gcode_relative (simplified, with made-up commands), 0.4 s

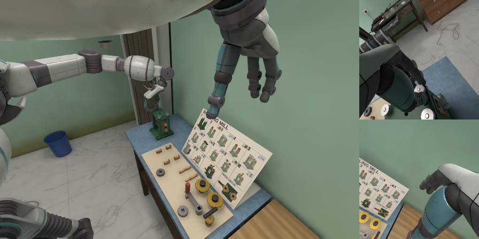R 579 -381 566, 0 0 -100, 100 0 0, 119, tips 21 -14 152, 30 130 154, 6 130 155. L 677 320 184, 0 0 -100, 100 -4 0, 14, tips 24 -41 153, 33 -76 155, 8 -75 154. Camera 311 -566 721, 46 70 -56, 83 -55 -1

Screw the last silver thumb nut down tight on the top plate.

T2 G91 G1 X0.2 Y-0.3 Z0.1 A0.0 B-0.1 C-6.7 S0.3
